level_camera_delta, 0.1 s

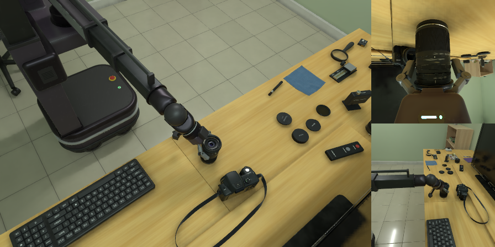R 135 828 460, 67 70 -24, 33 1 94, 70. Camera 889, 4 82 57, 100 -5 0

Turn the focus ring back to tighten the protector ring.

R500500501500500500460
